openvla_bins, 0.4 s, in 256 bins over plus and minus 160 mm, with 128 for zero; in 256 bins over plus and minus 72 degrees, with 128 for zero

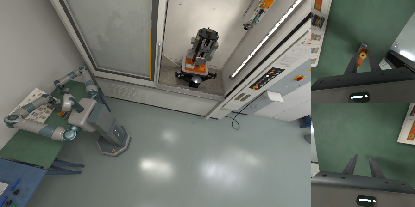R -1231 -111 1616, -5 53 85, -98 -19 6, 46. L -1195 71 1437, -5 53 85, 92 -30 24, 36. Base. Camera 1460, 5 -52 -85

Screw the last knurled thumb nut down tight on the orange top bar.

128 128 128 128 128 128 92 128 129 128 133 86 60 71 128 128 128
